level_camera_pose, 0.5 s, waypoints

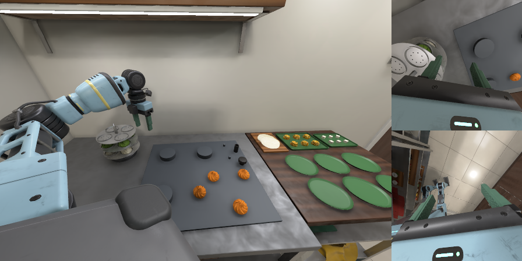R 399 159 -253, 0 100 0, 66 0 -75, 110. L -247 306 541, -1 100 -1, 88 0 -47, 68. Base. Head 49 32. Camera 1312, 0 52 85, 100 0 0
R600540187500600500566500425110 L438576385499600499588500453068 B500500500 E500500

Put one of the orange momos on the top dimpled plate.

L482584370500600499589500454056
